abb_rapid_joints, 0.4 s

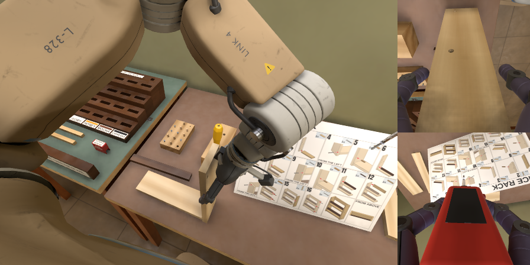R joints 141 7 -112 75 -84 39 69, 449 -149 467, 25 0 -97, 10 99 3, 34, tips 0 -25 145, 0 26 146. L joints 119 -10 -121 105 -68 28 -155, 300 133 207, -5 34 -94, -99 -13 0, 88, tips 0 53 146, 0 -52 147. Torso joints 554. Base. Camera 87 40 642, 57 35 -74, 52 -86 0
T_ROB_R: MoveAbsJ [141.3,6.8,-112.0,74.6,-84.3,38.8,68.7], vmax, fine, tool0;
T_ROB_R: g_MoveTo 34.5;
T_ROB_R: Set_thumb [0.0,-25.3,145.2];
T_ROB_R: Set_index [0.0,25.7,145.9];
T_ROB_L: MoveAbsJ [118.9,-10.3,-120.9,105.2,-67.7,27.8,-155.3], vmax, fine, tool0;
T_ROB_L: g_MoveTo 88.2;
T_ROB_L: Set_thumb [0.0,52.5,146.0];
T_ROB_L: Set_index [0.0,-52.2,146.7];
Set_torso [553.7];
Set_base [0.0,0.0,0.0];

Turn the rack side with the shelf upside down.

T_ROB_R: MoveAbsJ [141.4,6.8,-112.0,74.4,-84.4,39.0,68.5], vmax, fine, tool0;
T_ROB_R: g_MoveTo 20.0;
T_ROB_R: Set_thumb [0.0,13.3,124.4];
T_ROB_R: Set_index [0.0,-28.2,110.0];
T_ROB_L: MoveAbsJ [113.5,-12.6,-124.3,102.6,-66.2,23.5,-154.8], vmax, fine, tool0;
T_ROB_L: g_MoveTo 87.7;
T_ROB_L: Set_thumb [0.0,53.0,145.8];
T_ROB_L: Set_index [0.0,-52.7,146.8];
Set_base [0.0,-0.1,0.0];
